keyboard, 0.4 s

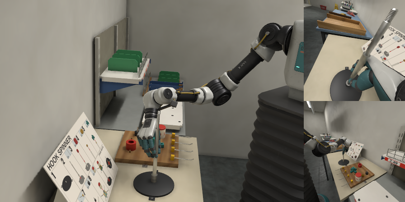R 53 637 1100, 31 94 -17, -50 1 -87, 20, tips 15 30 124, 23 64 125, 6 64 126, -10 40 66, -21 40 59. Base. Camera 764, 2 35 93, 100 -6 0

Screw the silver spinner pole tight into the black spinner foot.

> a2 f1 s2 q30
